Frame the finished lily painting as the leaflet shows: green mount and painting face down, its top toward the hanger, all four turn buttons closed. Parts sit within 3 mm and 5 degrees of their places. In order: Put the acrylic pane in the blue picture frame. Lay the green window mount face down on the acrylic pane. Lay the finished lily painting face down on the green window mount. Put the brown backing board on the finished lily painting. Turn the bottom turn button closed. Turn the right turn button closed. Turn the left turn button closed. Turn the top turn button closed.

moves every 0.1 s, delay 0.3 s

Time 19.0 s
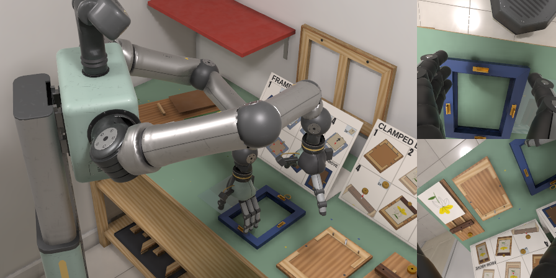C537 R569784565500600501474500597126t500397625i523601629m500601629r477601629e526688508 L522841597492599488431503572110t500569645i523440649m500442649r477440650e495755668

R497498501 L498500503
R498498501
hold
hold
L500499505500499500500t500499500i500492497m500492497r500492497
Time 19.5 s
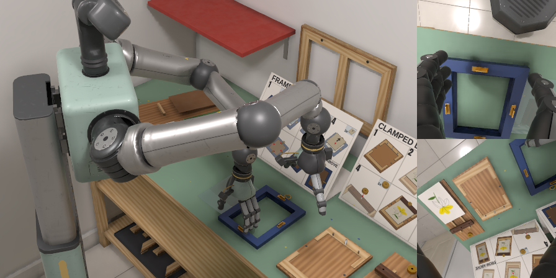C537 R569783565500600501474500597126t500397625i523601629m500601629r477601629e526687508 L522842597492599488431503572110t500569645i523440649m500442649r477440650e495755669

L502500512500498499500t500495500i500496497m500496497r500495497e499493510
L505502523499497498500t500492500i500501497m500500497r500500497e499485519
L508503533499496497500t500489500i500507499m500507499r500507499e496481527
L511503541500496496500t500489500i500509500m500509500r500509500e491486531
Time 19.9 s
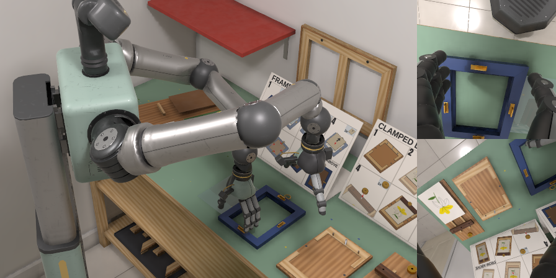C537 R569783565500600501474500597126t500397625i523601629m500601629r477601629e526687508 L522842599493599488430503571113t500569645i523437648m500438648r477437648e495755669

L513502546500495497500t500490500i500510500m500510500r500510500
L512502547501495498500i500511500m500511500r500511500
L513501547502495498500t500495500i500511500m500511500r500511500
L512500547503495499500t500494500i500510500m500505500r500510500
